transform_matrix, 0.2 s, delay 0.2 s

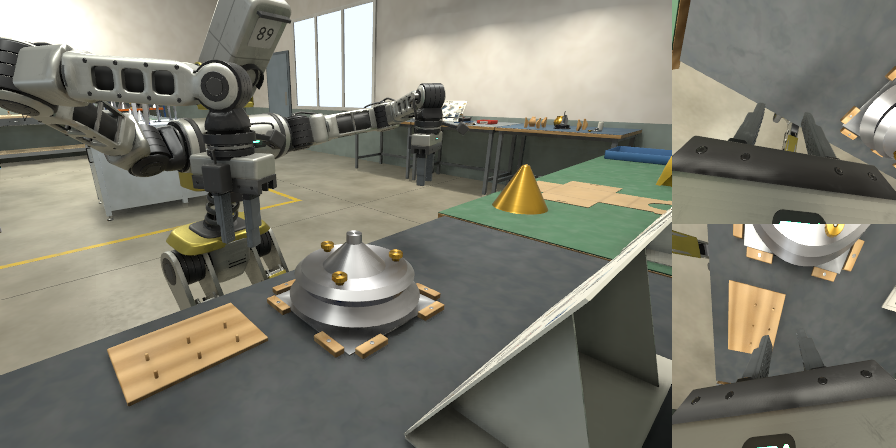R 456 -254 1025, 0 0 -100, 94 34 0, 35. L 420 340 1002, 0 0 -100, 21 -98 0, 52. Base. Camera 911 -529 1224, -65 69 -34, 73 68 -1
right matrix: -0.337 0.941 0.001 0.456 0.941 0.337 0.002 -0.254 0.002 0.002 -1.000 1.025; gripper: 0.035
left matrix: 0.977 0.212 0.001 0.420 0.212 -0.977 -0.001 0.340 0.001 0.001 -1.000 1.002; gripper: 0.052
base: 0.000 0.000 0.000

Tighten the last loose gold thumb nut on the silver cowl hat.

right matrix: -0.337 0.941 -0.003 0.453 0.941 0.337 -0.003 -0.262 -0.002 -0.003 -1.000 1.026
